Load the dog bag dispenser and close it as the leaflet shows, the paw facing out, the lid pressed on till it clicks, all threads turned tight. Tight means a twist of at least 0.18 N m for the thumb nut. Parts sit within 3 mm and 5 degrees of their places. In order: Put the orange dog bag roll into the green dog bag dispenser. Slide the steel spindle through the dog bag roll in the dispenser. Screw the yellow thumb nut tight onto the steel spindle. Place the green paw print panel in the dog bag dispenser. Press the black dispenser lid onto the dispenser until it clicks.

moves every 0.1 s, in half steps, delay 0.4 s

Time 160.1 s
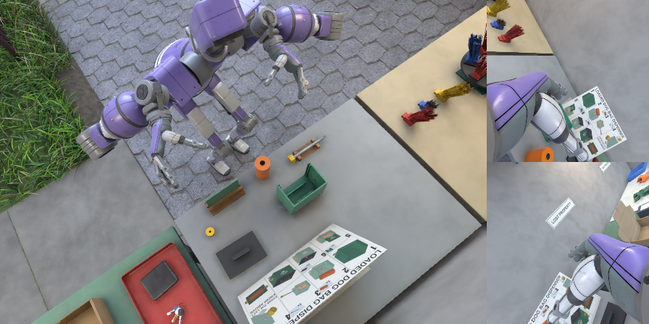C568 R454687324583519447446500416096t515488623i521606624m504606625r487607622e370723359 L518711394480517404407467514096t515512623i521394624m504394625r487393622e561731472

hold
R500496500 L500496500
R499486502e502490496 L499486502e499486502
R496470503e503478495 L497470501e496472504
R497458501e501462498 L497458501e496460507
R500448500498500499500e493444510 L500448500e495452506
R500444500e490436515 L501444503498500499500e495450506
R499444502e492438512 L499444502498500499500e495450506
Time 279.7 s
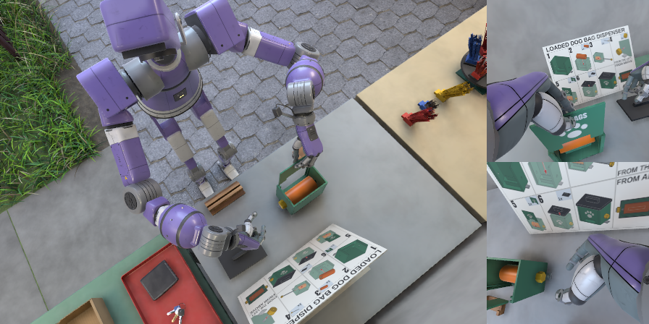C568 R496764303532555577545563437025t515519624i515575625m506544574r490540566e406740319 L527739344472592472439506579000t514463624i523449625m505449625r490461558e536736441

L500504500502500498500
L500506500
L500504500
L500504500
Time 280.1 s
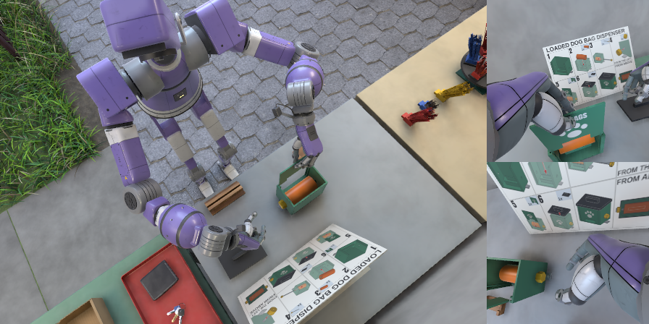C568 R496764303532555577545563437025t515519624i515575625m506544574r490540566e406740319 L527740344472592471439507579000t514463624i523449625m505449625r490461558e536736441

L500506500
L500508500
L500508500
hold
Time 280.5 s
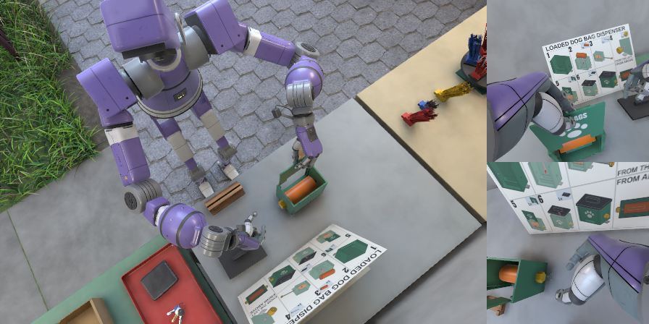C568 R496764303532555577545563437025t515519624i515575625m506544574r490540566e406740319 L527741344473592472440506579000t514463624i523449625m505449625r490461558e536737441

hold
hold
L500520500
L500544500
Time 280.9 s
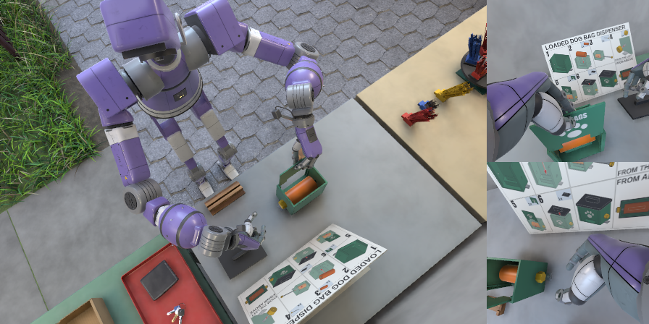C568 R496764303532555577545563437025t515519624i515575625m506544574r490540566e406740319 L527742343473592472440506579000t514463624i523449625m505449625r490461558e535737442

L500560500
L500562502
L500566502
L500564500
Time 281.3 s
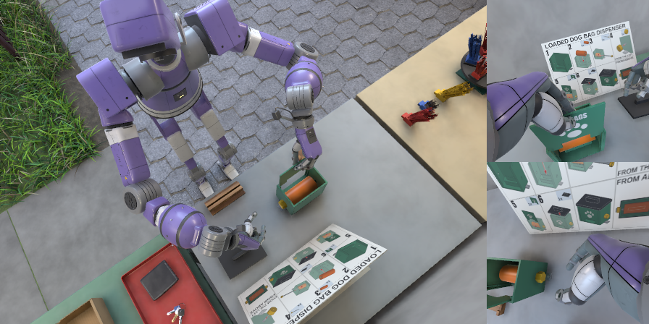C568 R496764303532555577545563437025t515519624i515575625m506544574r490540566e406740319 L527745343473592472440506579000t514463624i523449625m505449625r490461558e535738442

L500562500
L500556500
L500544500
L500532502
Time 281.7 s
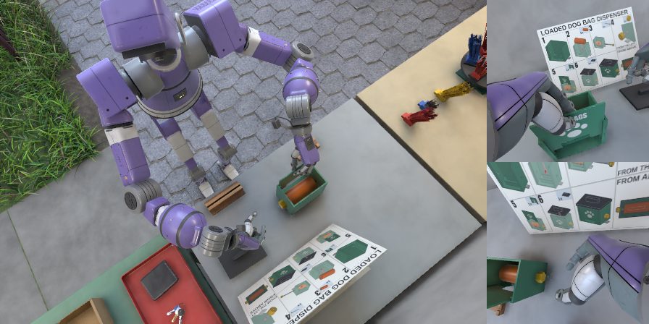C568 R496764303532555577545563437025t515519624i515575625m506544574r490540566e406740319 L527758344473592472440506579000t514463624i523449625m505449625r490461558e532743447

L500518500
hold
L500502500500500500500
hold
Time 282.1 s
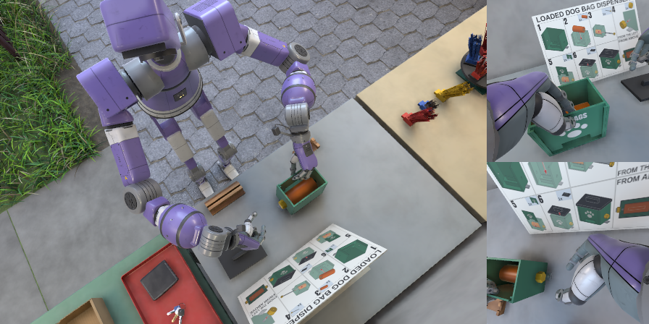C568 R496764303532555577545563437025t515519624i515575625m506544574r490540566e406740319 L527769344473592472440506579000t514463624i523449625m505449625r490461558e529747449

hold
Rt500497501i500504501m500500504
Rt500488502i503514502m499505523
Rt500477500i504521500m498528543
Rt500474498i506524498m497552543
Rt500481497i506517497m500554525
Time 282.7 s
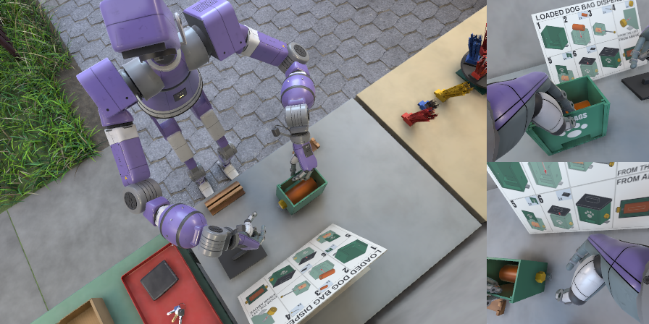C568 R496764303532555577545563437025t515519624i515575625m506543575r490540566e406740319 L527770344473592472440507579000t514463624i523449625m505449625r490461558e528748450

Rm503533506
Rm503516500
hold
Rt500502501i501500500m500496500 Lt501487496i498506498m500506497r500501501
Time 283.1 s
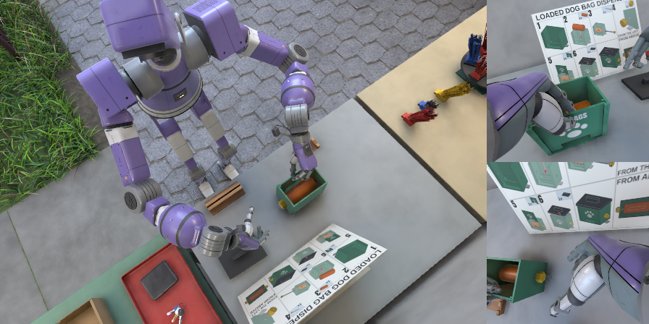C568 R496764303532555577545563437082t515494625i520601626m503581624r490540566e406740319 L527770344473592472440507579000t514463624i523449625m505449625r490461558e528748450

Rt500508502i501495500m500488500 Lt500496499i499502499m500502499
Rt500511501i500492499m500488500 Lt500501500i500499500m500499500r500499500
Rt500513501i500494499m500488500 Lt500501500m500499500r500499499
Rt500509500i500497498m500488500 Lt500502500i500498500m500498500
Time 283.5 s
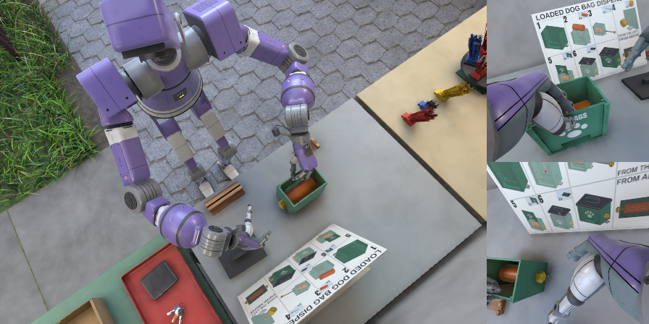C568 R496764303532555577545563437096t515488623i523601626m507606625r490540566e406740319 L527770344473592472440507579000t514463624i523449625m505449625r490461558e528748450

Ri500494499m500488500 Lt500502500i500498500m500498500
Rt500503498i500490500m500488500 Lt500505500i500493500m500493500r500500501
Rt500508499i500489500m500488500 Lt501507500i500489500m500489500r500500505
Rt500511500i500489500m500495500 Lt501504500m501491500r500499506
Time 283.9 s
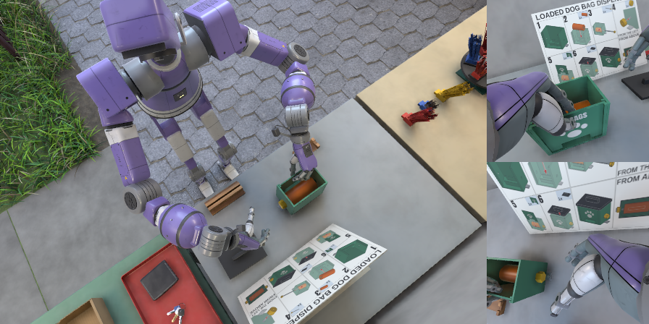C568 R496764303532555577545563437074t515502626i523592626m506590625r490540566e406740319 L527770344473592472440506579003t514465624i523448625m505448626r490461558e528748450

Rt500512500i500488500m500495500 Lt501501500r500500505
Rt500511500i500495500m500497500 Li501498500r500499504
Rt500509500i500495500
Rt500508499i500494499m500494499
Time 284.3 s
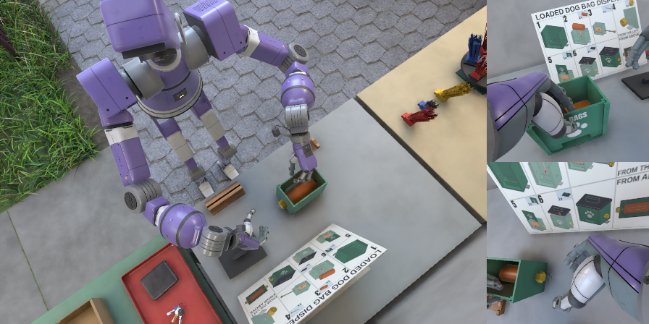C568 R496764303532555577545563437054t515509624i524581626m506574625r490540566e406740319 L527771344473592472440506579017t514471624i523439625m505439625r490461560e528748450

Rt500499500i500498500m500499500
R498502498498500500500t500504499i500497499m500498499 L500498500
R489506485490500500500t500500501i500501500m500502500 L503478505
R478514472478500499500t500501500i500501500m500502500 L506454508
